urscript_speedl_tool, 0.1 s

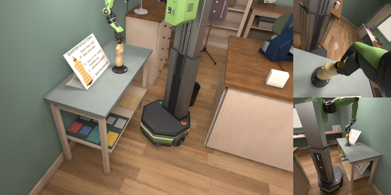R -171 753 1614, -1 100 -2, 82 -1 -57, 16, tips 16 25 124, 15 68 126, 7 45 69, -11 42 61. Base. Camera 1811, 4 64 77, 100 -6 0

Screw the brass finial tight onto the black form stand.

speedl(in_tool([0.000, 0.000, 0.000, 0.00, 0.00, 0.00]), a=5)
rq_move(220)
set_thumb([-0.062, 0.035, 0.000])
set_index([0.061, -0.030, -0.001])
set_middle([0.000, 0.000, 0.000])
set_ring([0.000, 0.000, 0.000])
set_base([0.000, 0.000, 0.00])
